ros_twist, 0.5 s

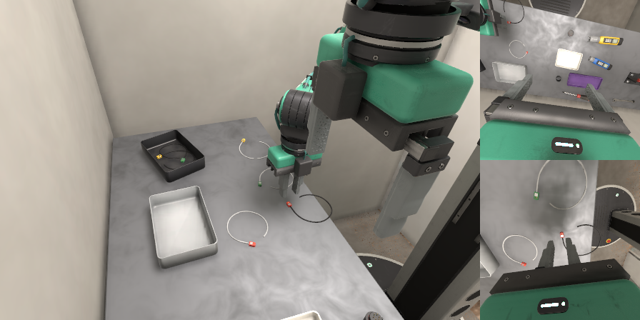R 378 -158 875, 0 1 -100, -100 -7 0, 24. L 480 112 1164, 0 0 -100, 0 100 0, 110. Camera 648 285 1350, -25 -75 -61, -95 30 1

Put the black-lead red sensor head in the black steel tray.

right_twist: {linear: {x: -0.002, y: 0.002, z: -0.045}, angular: {x: -0.01, y: 0.00, z: -0.01}}
right_gripper: {position: 0.024}
left_twist: {linear: {x: 0.000, y: 0.000, z: 0.000}, angular: {x: 0.00, y: 0.00, z: 0.00}}
left_gripper: {position: 0.110}
